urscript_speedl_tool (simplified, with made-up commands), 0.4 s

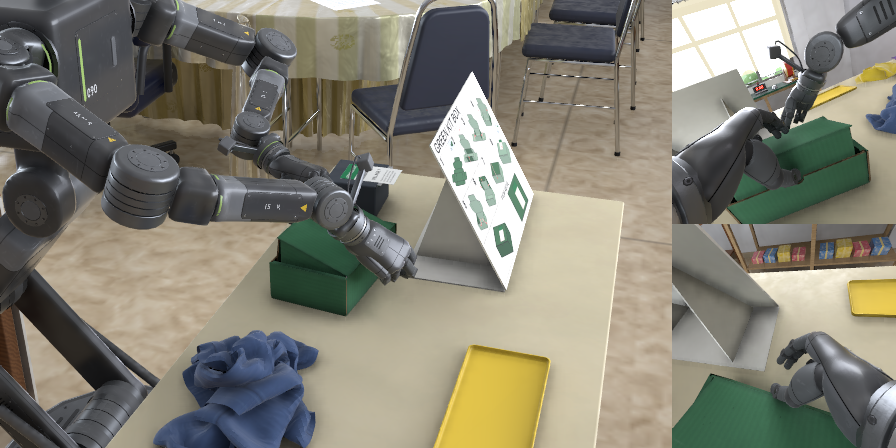R 93 809 1437, 6 73 68, 88 28 -39, 31, tips 15 24 125, 24 70 125, 6 70 125, -10 40 66, -22 39 60. L -40 763 1501, 25 82 -52, -81 47 35, 59, tips 15 -10 124, 24 -84 126, 6 -84 125, -10 -40 67, -21 -39 60. Base. Camera 869, 0 46 89, 100 0 0

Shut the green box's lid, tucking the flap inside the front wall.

right: speedl(in_tool([0.000, 0.000, 0.000, 0.00, 0.00, 0.00]), a=5)
right: rq_move(158)
right: set_thumb([0.000, 0.000, 0.000])
right: set_index([0.000, 0.000, 0.000])
right: set_middle([0.000, 0.000, 0.000])
right: set_ring([0.000, 0.000, 0.000])
right: set_little([0.000, 0.000, 0.000])
left: speedl(in_tool([-0.004, 0.025, 0.014, -0.15, -0.25, 0.00]), a=5)
left: rq_move(78)
left: set_thumb([0.002, 0.016, 0.000])
left: set_index([0.000, -0.011, 0.000])
left: set_middle([0.000, -0.012, 0.000])
left: set_ring([0.003, 0.000, -0.003])
left: set_little([0.000, 0.000, 0.000])
set_base([0.000, 0.000, 0.000])
